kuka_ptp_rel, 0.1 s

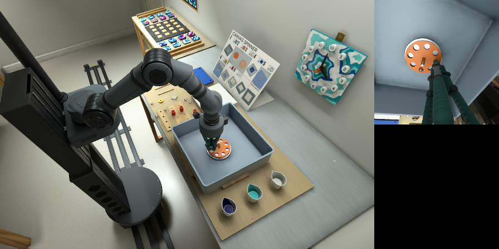R joints 65 -43 50 95 -10 40 -3, 500 -294 895, 0 0 -100, -49 -87 0, 15. Torso joints 828. Base. Camera 228 -768 1737, 21 60 -77, 90 -43 -9

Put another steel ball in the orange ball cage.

PTP_REL {A1 -0.03, A2 0.04, A3 0.79, A4 -0.14, A5 0.21, A6 -0.75, A7 0.19}
GRIP(9.8)
